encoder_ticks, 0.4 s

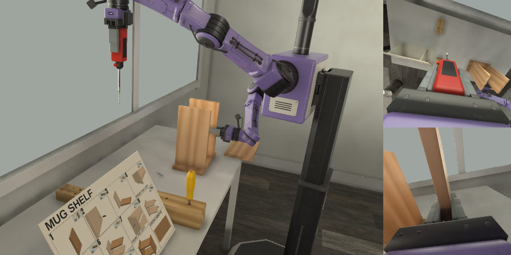R joints 57 16 55 104 -87 122 75, 420 18 921, 98 20 2, 20 -98 0, 22. L joints 135 39 36 27 68 143 -63, 531 551 1332, 0 0 -100, 25 -97 0, 46. Torso joints 842. Base. Camera -218 1367 1458, 45 -83 -34, -86 -50 7
2695,2227,2676,3234,1062,3441,2900,22,3585,2489,2461,2360,2816,3680,1327,46,842,0,0,2048

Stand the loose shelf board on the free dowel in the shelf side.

2696,2227,2677,3234,1064,3441,2899,34,3590,2493,2462,2370,2815,3678,1333,36,843,0,0,2048
